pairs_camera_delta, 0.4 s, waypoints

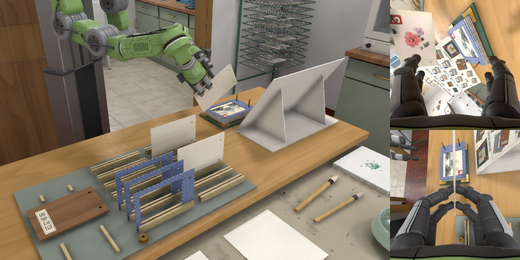R 27 -150 1211, 34 44 83, 59 58 -55, 0, tips 18 -7 146, 18 6 146, -18 5 146, -18 -8 146. L 59 -235 1432, 53 79 -31, 17 26 95, 126, tips 19 74 147, 18 -74 147, -18 -73 147, -18 74 147. Base. Camera 651, 2 -87 -49

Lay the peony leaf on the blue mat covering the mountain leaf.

R: position x=-23 y=-23 z=+114 rotation rx=+8.8 ry=-3.8 rz=+7.5 thumb thumb_x=+0 thumb_y=+17 thumb_z=-9 index index_x=+0 index_y=-22 index_z=-12 middle middle_x=+0 middle_y=-21 middle_z=-11 ring ring_x=+0 ring_y=+22 ring_z=-12 | L: position x=+0 y=+0 z=+1 rotation rx=-0.1 ry=-0.1 rz=+0.0 thumb thumb_x=+0 thumb_y=+0 thumb_z=+0 index index_x=+0 index_y=+1 index_z=+0 middle middle_x=+0 middle_y=+0 middle_z=+0 ring ring_x=+0 ring_y=-1 ring_z=+0 | base forward=+0 left=+0 turn_left=+0.0
